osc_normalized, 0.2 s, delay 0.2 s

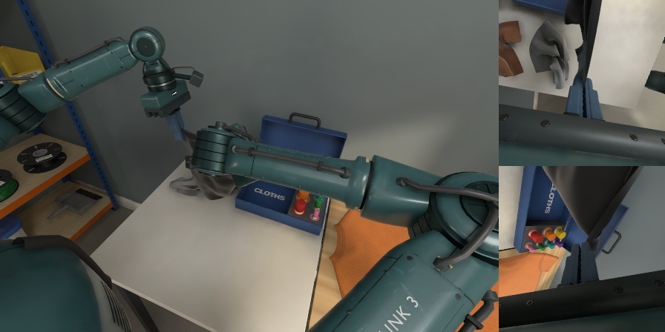R 496 -108 265, 79 -6 -61, 51 60 61, 2. L 507 97 265, 0 -20 -98, -100 2 0, 2. Base. Camera 78 -235 605, 73 24 -64, 35 -93 5

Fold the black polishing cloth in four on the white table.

[-0.003, 0.001, -0.003, -0.019, -0.110, 0.030, 0.94, 0.003, -0.003, -0.007, 0.000, 0.000, 0.000, 0.94, 0.000, 0.000, 0.000]
